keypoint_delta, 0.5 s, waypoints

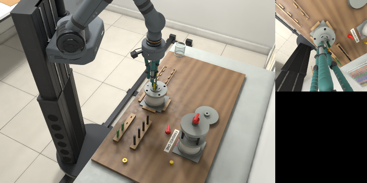R 66 895 958, -1 100 0, 89 1 -45, 17. Base. Camera 1070, 0 72 70, 100 0 0

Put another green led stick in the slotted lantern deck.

R500510500487500507513501493 B500500500
